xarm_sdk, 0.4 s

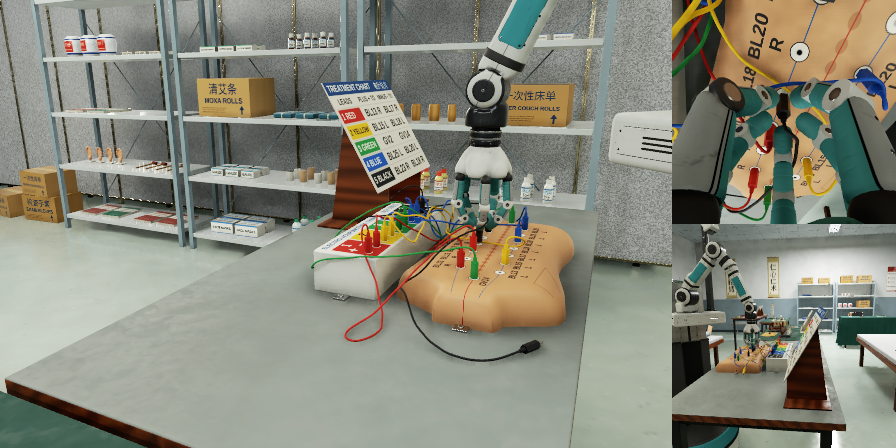R 374 303 107, 0 0 -100, -99 -17 0, 24, tips 0 -21 147, 21 -6 147, 11 16 147, -13 16 145, -17 -6 147. Base. Camera -521 894 395, 92 -30 -27, -31 -95 -1
arm.set_servo_cartesian([373.7, 303.5, 106.8, -179.9, 0.2, -80.4])
arm.set_gripper_position(130)
arm.move_thumb(0.0, -20.8, 146.8)
arm.move_index(20.6, -6.2, 146.9)
arm.move_middle(10.5, 16.4, 146.7)
arm.move_ring(-12.6, 15.6, 145.2)
arm.move_little(-17.5, -6.3, 146.6)
base.move(0.0, 0.0, 0.0)

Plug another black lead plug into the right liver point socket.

arm.set_servo_cartesian([373.0, 302.9, 106.0, -179.9, 0.1, -80.4])
arm.set_gripper_position(120)
arm.move_thumb(0.0, -18.8, 146.8)
arm.move_index(18.6, -6.2, 146.9)
arm.move_middle(11.9, 15.2, 147.1)
arm.move_ring(-10.7, 15.4, 146.5)
arm.move_little(-17.5, -6.0, 146.4)
base.move(-0.2, 0.2, 0.0)
